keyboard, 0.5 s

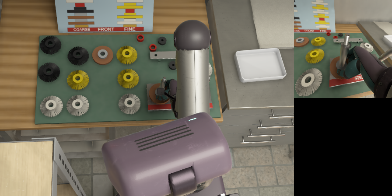R 163 1334 594, -46 87 19, 39 0 92, 22, tips 16 21 125, 14 71 126, 7 45 63, -10 43 56, -22 42 51. Base. Camera 1411, 7 92 39, 100 -8 0

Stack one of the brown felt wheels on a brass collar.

> f5 z2 thumb -1 -11 1 index -1 11 2
